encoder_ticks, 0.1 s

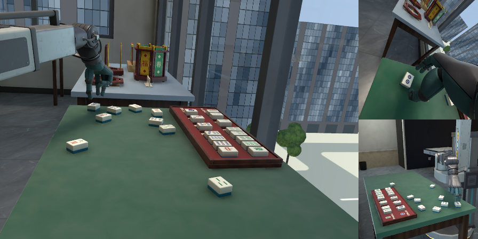R joints -74 96 138 2 -60 -3, 229 702 62, 0 -1 -100, 23 97 -1, 58, tips 15 11 122, 24 83 123, 6 84 123, -9 31 78, -18 32 70. Torso joints 499. Base. Camera 491 -364 306, 4 96 -28, 100 -1 9
1207,3141,138,2070,1368,2011,58,15,11,122,24,83,123,6,84,123,-9,31,78,-18,32,70,499,0,0,2048

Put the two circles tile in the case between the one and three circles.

1206,3138,137,2101,1371,1966,58,15,10,122,24,84,123,6,84,123,-9,31,78,-18,32,70,499,0,0,2048
